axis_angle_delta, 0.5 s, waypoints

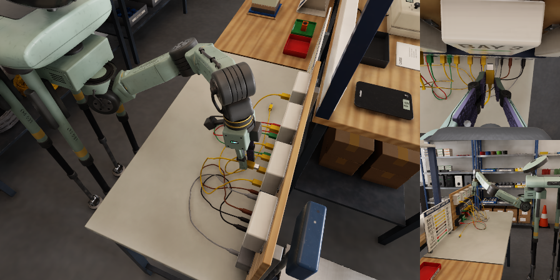R 797 -135 1095, 20 1 -98, 4 -100 0, 16. Base. Camera 856 -513 1664, -23 56 -79, 92 38 0

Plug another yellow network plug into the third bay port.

position: 0.9 0.1 -0.3; rotation: -0.12 -0.15 -0.98 2.0; gripper: 0.0
base: 0.0 0.0 0.0
